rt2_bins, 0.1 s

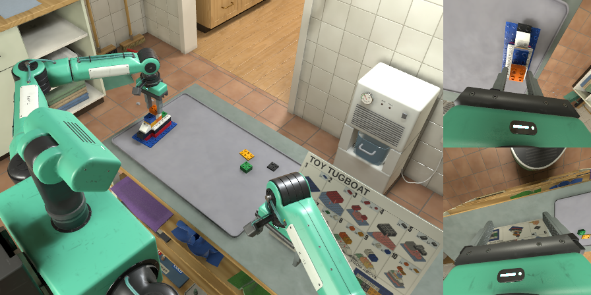R 405 -276 255, 0 0 -100, 0 100 0, 110. L 589 473 116, 0 0 -100, -20 98 0, 41. Base. Camera -73 -566 1158, 48 50 -72, 72 -69 1

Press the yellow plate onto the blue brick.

0 128 128 128 128 128 128 0 128 127 132 128 128 128 161 128 128 128
